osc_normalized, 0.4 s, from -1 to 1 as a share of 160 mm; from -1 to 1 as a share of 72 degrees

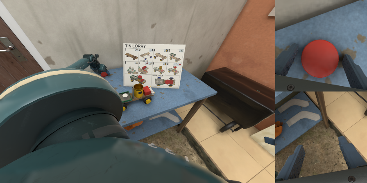R 525 -171 124, 45 46 -77, 71 -71 -1, 62. L 305 790 17, 43 30 -85, 58 -82 1, 81. Base. Head 50 44. Camera 82 63 465, 46 55 -69, 77 -64 0

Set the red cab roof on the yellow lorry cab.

[0.000, 0.000, 0.000, 0.000, 0.000, 0.000, -0.13, 0.002, 0.002, -0.004, 0.000, 0.000, 0.000, 0.04, 0.000, 0.000, 0.000, 0.000, 0.000]
